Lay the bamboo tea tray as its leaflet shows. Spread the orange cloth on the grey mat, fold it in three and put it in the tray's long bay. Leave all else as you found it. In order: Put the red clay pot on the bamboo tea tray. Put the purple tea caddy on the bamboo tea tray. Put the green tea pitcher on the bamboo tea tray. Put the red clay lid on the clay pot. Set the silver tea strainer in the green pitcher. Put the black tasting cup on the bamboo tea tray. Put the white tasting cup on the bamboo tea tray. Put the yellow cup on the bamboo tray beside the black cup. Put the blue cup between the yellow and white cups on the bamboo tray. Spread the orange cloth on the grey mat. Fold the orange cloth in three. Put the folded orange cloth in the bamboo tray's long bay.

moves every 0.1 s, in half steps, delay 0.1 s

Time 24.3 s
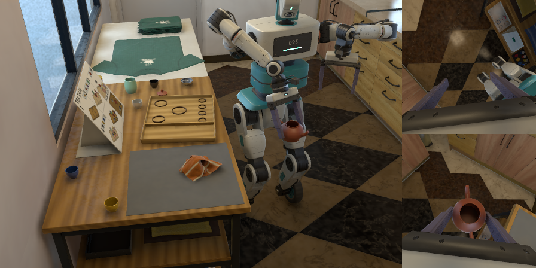C532 R582721606524588460414500449095e516626671 L644710675500600501406499534128e707657715

R497498501 B438502463
B435502461
B434502460
B435503461
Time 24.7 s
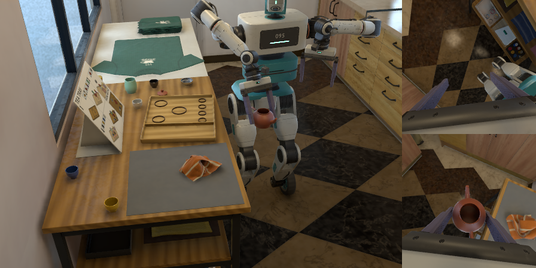C532 R556721635519588457409500459095e499626706 L626710697500600500410500544128e694657728

B438503462
B442502464
B448501468
B456501473
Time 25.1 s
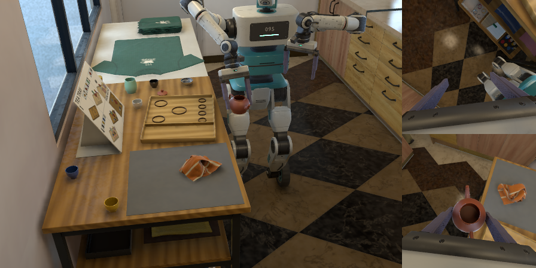C532 R534721666514588455405500470095e485626744 L611710719500600500416500554128e682657742

B465501479
B475501485
R503500497 L503502499 B486500491
B496500495
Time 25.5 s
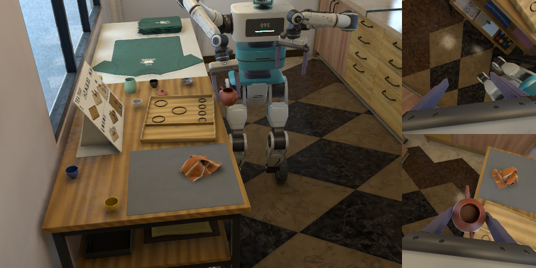C532 R525721683511588454403500476095e480626767 L605710732500600500419500559128e676657752

B501500489
B501500475
R497500503 L498498499 B500500459
B499500447
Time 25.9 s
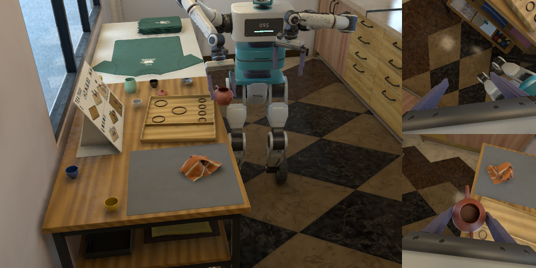C532 R517721685508588454402500481095e478626771 L600710730500600501423499564128e673657749

L497500501 B499500438
B500500432
R497498501 B500500430
R497498501500502500500 B500500431
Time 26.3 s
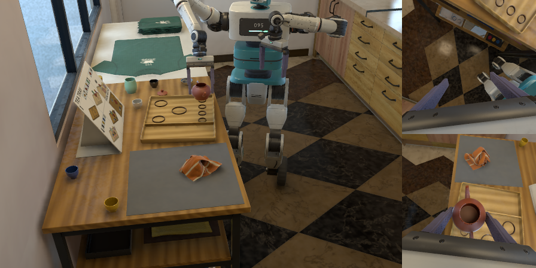C532 R490721700500588453400500500095e469626791 L580710728500600501437500577128e656657733

B500500435
B500500443
R503500499 B500500454
B500500467
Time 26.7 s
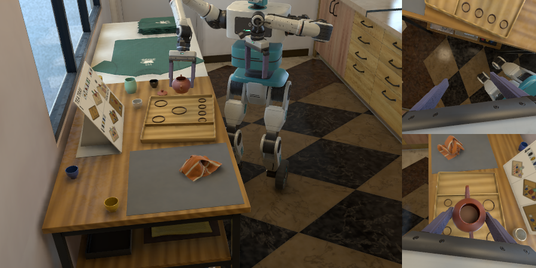C532 R467721720491588454402500520095e463625814 L561710730500600500452500588128e636657720

B500500482
R503498499
R503498497 L503500499
hold
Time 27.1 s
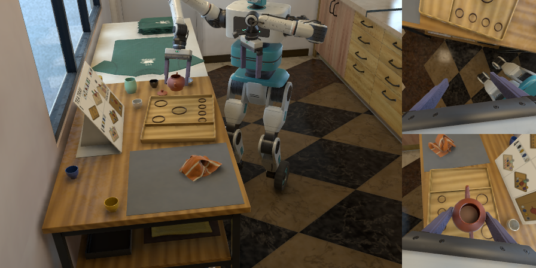C532 R463721725488588455403500525095e463625821 L556710731500600500457500590128e628657716

R500500500500498500500
hold
hold
hold
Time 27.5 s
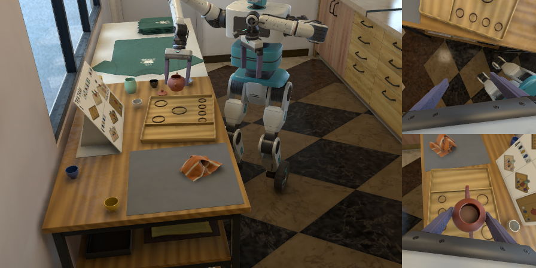C532 R463721725489588455403500524095e463626821 L556710730500600500456500590128e629657716

R500494500
R500490500e493506508
R500496500e486512507
R500510500e487516501
R503530499500498500500e480528496
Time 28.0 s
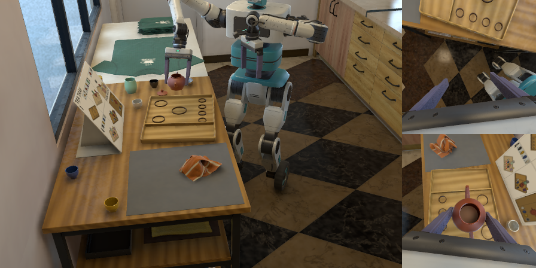C532 R463720725489588455403500524095e461627822 L556710731500600500456500590128e629657716

R502554501e471544490
R503576499498498499500e467562486
R503590499498498499500e472564480
R503584499500498500500e485548474
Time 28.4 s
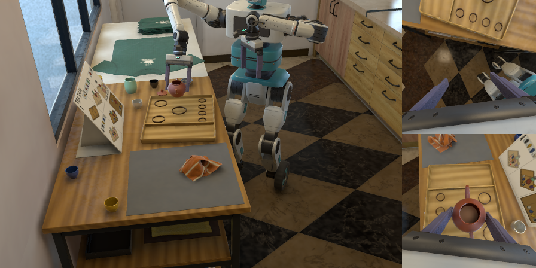C532 R463731724489588454403500523095e456636820 L556710731500600500456500590128e629657716

R503566499
R502544501500498500500
R502524501
R502510501
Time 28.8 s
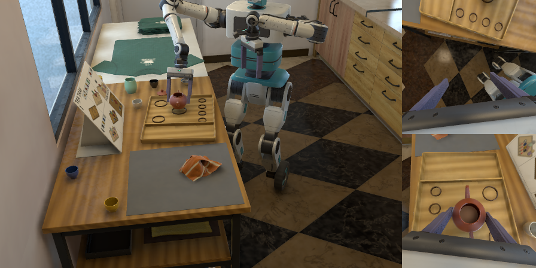C532 R464747724490588454402500521095e454644814 L556710730500600500456500590128e629657716

hold
hold
R500500500
R498504499
R497510501
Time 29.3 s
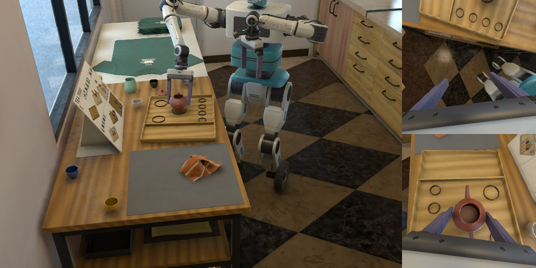C532 R464748724490588454402500521095e454645814 L556710730500600500456500590128e629657716

R499516502
R500518500
R500516500
R500510500
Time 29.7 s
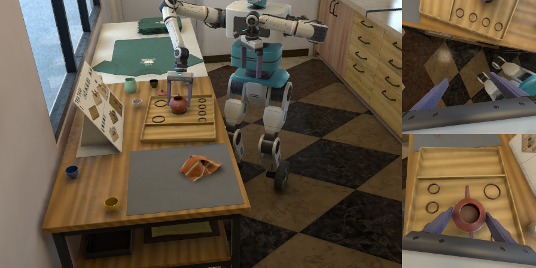C532 R464751724490588454402500521095e453646813 L556710730500600500456500590128e629657716

R499508502500500500513
hold
hold
R500500500
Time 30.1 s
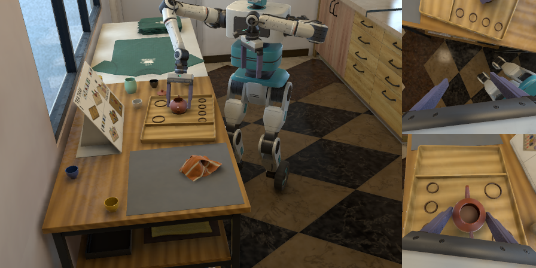C532 R464753724490588454402500521108e453647812 L556710731500600500456500590128e629657716

hold
hold
R500494500
R500484500
R500470500
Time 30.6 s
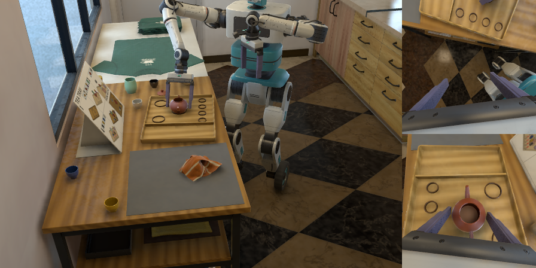C532 R464753724490588454402500521108e453647812 L556710730500600500456500590128e629657716

R502458501
R502446501
R500438500
R500442500
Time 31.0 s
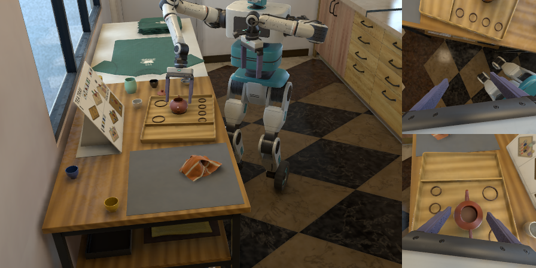C532 R464744724490588454402500521108e454643816 L556710730500600500456500590128e629657716

R500452500
R500468500
R500480500
R500490500
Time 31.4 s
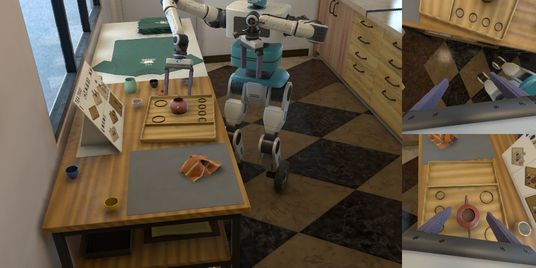C532 R464733724490588454402500521108e454638820 L556710731500600500456500590128e629657716

hold
hold
hold
R496498500
R485494500499504502500
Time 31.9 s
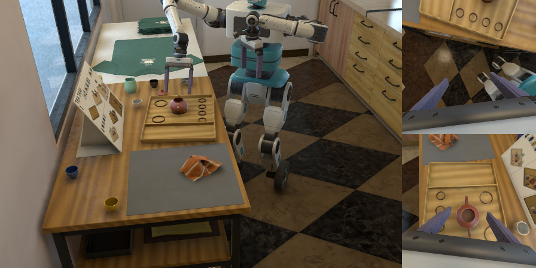C532 R464732724490588454402500521108e454638820 L556710730500600500456500590128e629657716

R471486503498506506500
R456478508497508507500
R439472512497510507500
R424464516496514509500
